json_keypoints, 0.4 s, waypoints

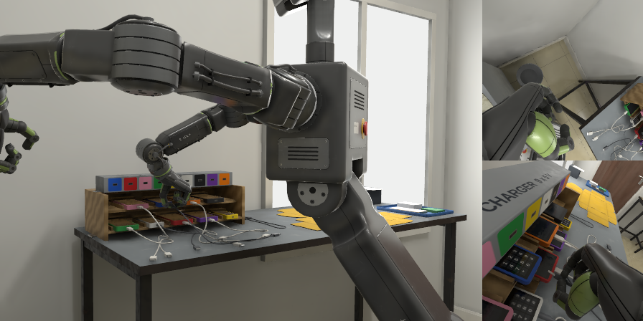R 532 -186 82, 21 -14 -97, -54 -84 0, 0, tips 19 37 106, 19 54 107, 6 46 62, -10 44 55, -22 42 50. L 472 418 267, -5 -91 -42, -55 -33 77, 12, tips 17 -28 106, 17 -66 107, 6 -43 74, -10 -40 66, -22 -39 60. Base. Camera -255 1046 303, 41 -91 -5, -91 -41 1
{"right": {"points": [506.9, -169.1, 197.9, 536.9, -177.3, 81.6, 526.1, -194.1, 81.7], "thumb": [19.1, 37.1, 105.9], "index": [18.9, 54.2, 107.4], "middle": [6.5, 45.7, 61.8], "ring": [-10.1, 43.8, 55.0], "little": [-22.3, 42.1, 50.1]}, "left": {"points": [478.4, 527.0, 317.7, 463.5, 413.2, 279.1, 480.9, 423.5, 254.9], "thumb": [17.4, -28.3, 106.1], "index": [17.4, -66.3, 107.3], "middle": [6.4, -43.5, 74.1], "ring": [-10.0, -40.2, 65.9], "little": [-21.5, -39.0, 59.6]}, "base": [0.0, 0.0, 0.000]}

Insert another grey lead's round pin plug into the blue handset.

{"right": {"points": [515.2, -172.9, 199.1, 540.7, -177.4, 81.5, 530.4, -194.5, 81.6], "thumb": [19.5, 44.5, 102.7], "index": [21.1, 45.0, 100.3], "middle": [6.5, 45.8, 61.7], "ring": [-10.1, 43.7, 55.9], "little": [-22.1, 42.4, 51.1]}, "left": {"points": [478.6, 526.7, 317.6, 463.6, 412.9, 279.1, 481.0, 423.2, 254.9], "thumb": [17.1, -28.5, 106.4], "index": [17.0, -66.0, 107.3], "middle": [6.3, -43.6, 74.3], "ring": [-10.1, -40.2, 66.0], "little": [-20.7, -38.9, 59.0]}}
